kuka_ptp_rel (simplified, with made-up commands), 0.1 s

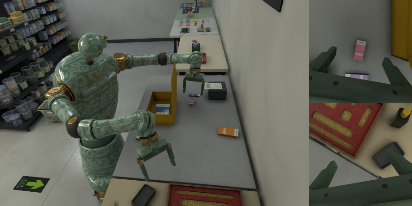R joints 107 26 -75 53 -151 104 18, 763 -289 128, 39 -18 -90, -43 -90 -1, 110. L joints 92 52 -59 75 -128 119 -101, 616 345 82, 5 -31 -95, -99 -13 -1, 103. Torso joints 174. Base. Camera 1075 -704 805, -49 66 -57, 84 54 -9

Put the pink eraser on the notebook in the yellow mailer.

L: PTP_REL {A1 -1.91, A2 -0.15, A3 0.66, A4 1.01, A5 0.12, A6 -1.85, A7 1.99}
L: GRIP(62.7)
